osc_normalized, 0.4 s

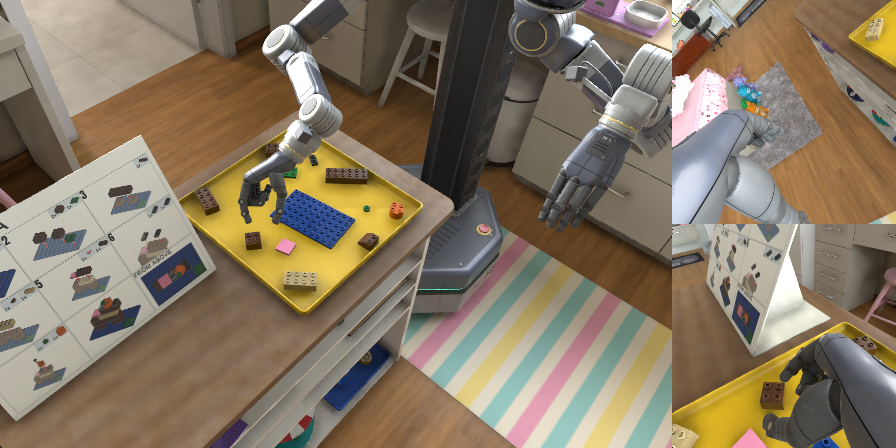R 659 -19 62, 49 44 -75, 66 -75 0, 25, tips 15 19 125, 15 74 126, 6 44 74, -10 40 66, -22 39 60. L 360 436 229, 0 0 -100, -100 0 0, 96, tips 15 12 123, 21 -106 124, 4 -106 125, -13 -107 122, -28 -104 102. Base. Camera 1109 572 916, -49 -42 -77, -68 73 3

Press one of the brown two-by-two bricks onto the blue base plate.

[0.152, -0.005, -0.059, -0.030, 0.023, 0.288, 0.49, 0.000, 0.000, 0.000, 0.000, 0.000, 0.000, 0.000, 0.000, 0.000, 0.000, 0.000, 0.000, 0.000, 0.000, 0.000, 0.000, 0.000, 0.000, 0.000, 0.000, 0.000, -1.00, 0.000, 0.000, 0.000, 0.000, 0.000, 0.000, 0.000, 0.000, 0.000, 0.000, 0.000, 0.000, 0.000, 0.000, 0.000, 0.000, 0.000, 0.000]
